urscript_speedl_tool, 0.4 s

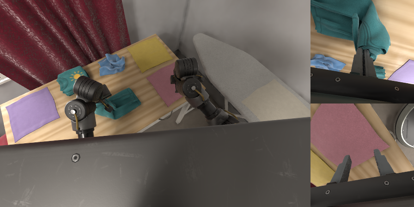R 115 629 381, -2 98 21, 8 21 -98, 50. L -267 615 291, -16 96 24, -83 0 -55, 2. Base. Camera 1617, 0 91 40, 100 0 0

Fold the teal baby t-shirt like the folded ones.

speedl(in_tool([0.000, 0.000, 0.000, 0.00, 0.00, 0.00]), a=5) # right
rq_move(139) # right
speedl(in_tool([0.012, -0.137, 0.040, 0.00, 0.09, -0.01]), a=5) # left
rq_move(255) # left
set_base([0.000, 0.000, 0.000])
